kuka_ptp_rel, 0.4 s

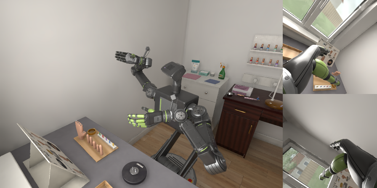R joints 28 111 51 137 -114 81 -19, 276 -280 572, 88 39 27, 37 -92 13, 96, tips 15 -12 123, 21 106 124, 4 106 125, -13 107 122, -28 104 102. L joints 60 47 -24 132 -123 60 -64, 451 86 349, 24 -96 -11, -97 -24 -3, 96, tips 15 12 123, 21 -106 124, 4 -106 125, -13 -107 122, -28 -104 102. Torso joints 259. Base. Camera 896 657 789, -58 -70 -42, -77 64 1

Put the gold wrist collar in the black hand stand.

R: PTP_REL {A1 -0.12, A2 0.39, A3 0.09, A4 -0.02, A5 0.06, A6 -0.06, A7 0.29}
L: PTP_REL {A1 -0.23, A2 0.23, A3 0.21, A4 -0.02, A5 0.22, A6 -0.23, A7 -0.13}
SET_base({forward -26.4, left -103.1, turn_left -12.90})
